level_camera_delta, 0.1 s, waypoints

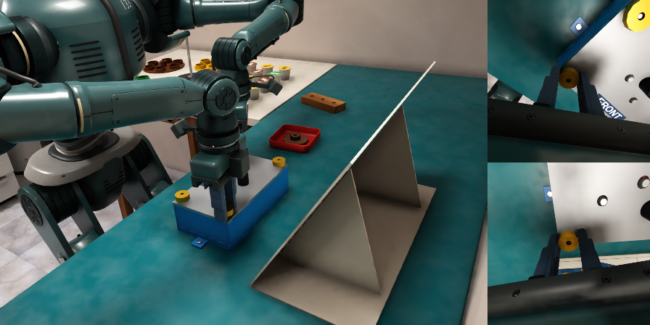R -59 406 573, 0 100 1, 42 -1 91, 26. L -37 406 788, 0 100 0, -3 0 -100, 26. Base. Camera 487, -3 49 87, 100 7 0

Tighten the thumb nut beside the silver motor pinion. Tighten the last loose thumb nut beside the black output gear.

R500500500499580501496 L500499500500580500496 B500500500
